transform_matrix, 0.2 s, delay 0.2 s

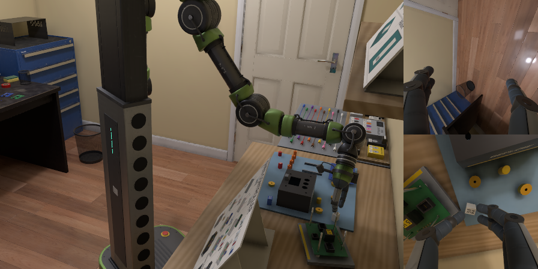R 267 -757 918, 0 -1 -100, 93 37 0, 20, tips 0 -19 144, 12 19 146, -12 19 145. L 217 647 822, 54 41 -74, -62 -40 -67, 126, tips 0 75 145, 12 -74 147, -12 -74 147. Base. Camera -723 -1295 1620, 56 72 -41, 80 -60 3
right matrix: -0.367 0.930 0.002 0.267 0.930 0.367 -0.006 -0.757 -0.006 0.000 -1.000 0.918; gripper: 0.020; thumb: 0.000 -0.019 0.144; index: 0.012 0.019 0.146; middle: -0.012 0.019 0.145
left matrix: 0.569 -0.624 0.536 0.217 -0.822 -0.397 0.409 0.647 -0.042 -0.673 -0.738 0.822; gripper: 0.126; thumb: 0.000 0.075 0.145; index: 0.012 -0.074 0.147; middle: -0.012 -0.074 0.147
base: 0.000 0.000 0.000

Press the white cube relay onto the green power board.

right matrix: -0.383 0.924 0.000 0.266 0.924 0.383 0.003 -0.756 0.003 0.001 -1.000 0.893; gripper: 0.028; thumb: 0.000 -0.023 0.145; index: 0.012 0.022 0.146; middle: -0.012 0.022 0.146
left matrix: 0.569 -0.624 0.536 0.217 -0.822 -0.398 0.408 0.647 -0.041 -0.673 -0.739 0.822
